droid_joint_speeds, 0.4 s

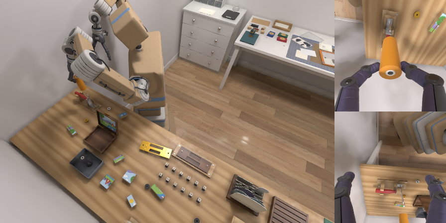R joints 154 28 -105 120 -62 45 44, 309 -141 244, 11 17 -98, -85 53 0, 126, tips 0 -74 146, 0 74 147. L joints 153 17 -108 104 -67 37 68, 392 116 273, 30 -13 -95, 40 92 0, 31, tips 0 24 146, 0 -23 146. Torso joints 382. Base. Camera -61 854 945, -6 -58 -81, -100 7 3

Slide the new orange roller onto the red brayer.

[0.00, 0.00, 0.00, 0.00, 0.00, 0.00, 0.00, 0.00, 0.000, 0.000, 0.000, 0.000, 0.000, 0.000, -0.03, 0.03, 0.02, 0.07, 0.02, -0.05, 0.04, 0.88, 0.000, 0.000, 0.000, 0.000, 0.000, 0.000, 0.000, 0.000, 0.000, 0.000]
